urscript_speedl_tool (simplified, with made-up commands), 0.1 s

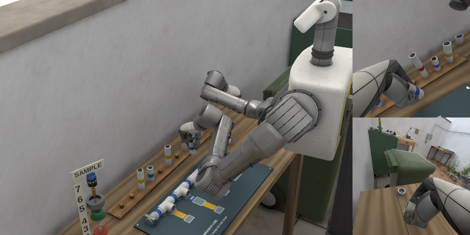R 235 1166 2013, -7 95 30, 98 0 22, 17, tips 14 25 134, 17 69 135, 7 47 72, -11 44 64. L 25 1139 1618, 4 100 6, 82 1 -57, 11, tips 15 -30 134, 16 -67 135, 7 -47 71, -11 -45 62. Base. Camera 1245, -2 52 85, 100 4 0

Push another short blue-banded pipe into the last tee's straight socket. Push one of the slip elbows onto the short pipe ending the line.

right: speedl(in_tool([-0.062, -0.024, -0.030, 0.23, 0.00, -0.68]), a=5)
right: rq_move(249)
right: set_thumb([0.002, 0.009, 0.001])
right: set_index([0.000, 0.000, 0.000])
right: set_middle([0.000, 0.000, -0.010])
right: set_ring([0.000, 0.000, 0.000])
left: speedl(in_tool([0.109, 0.170, 0.084, 0.02, 0.45, 0.00]), a=5)
left: rq_move(255)
left: set_thumb([0.000, 0.000, 0.000])
left: set_index([0.000, 0.000, 0.000])
left: set_middle([0.000, 0.000, 0.000])
left: set_ring([0.000, 0.000, 0.000])
set_base([0.000, 0.000, 0.00])
